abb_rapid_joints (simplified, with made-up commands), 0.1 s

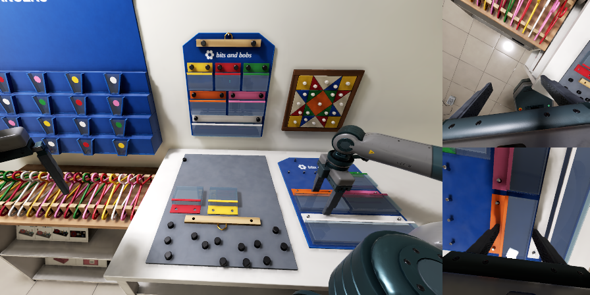R joints 93 112 -97 125 -93 87 140, 277 -606 826, 0 0 -100, -80 60 0, 86. L joints 107 33 -89 96 105 -98 64, 608 156 1018, 0 0 -100, 0 -100 0, 128. Torso joints 600. Base. Head -35 33. Camera 127 -53 1345, 69 -48 -55, -57 -82 0
T_ROB_R: MoveAbsJ [93.3,112.1,-97.0,125.0,-93.4,87.3,140.3], v10, fine, tool0;
T_ROB_R: g_MoveTo 86.5;
T_ROB_L: MoveAbsJ [106.6,32.6,-89.4,95.8,104.9,-98.0,64.4], v10, fine, tool0;
T_ROB_L: g_MoveTo 128.0;
Set_torso [599.6];
Set_base [0.0,0.0,0.0];
Set_head [-35.0,32.9];

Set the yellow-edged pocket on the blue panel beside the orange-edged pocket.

T_ROB_R: MoveAbsJ [94.8,112.0,-94.3,125.9,-91.8,90.7,139.7], v150, fine, tool0;
T_ROB_L: MoveAbsJ [106.7,32.6,-89.3,95.7,105.0,-98.1,64.4], v10, fine, tool0;
Set_torso [598.4];
Set_head [-34.9,33.0];
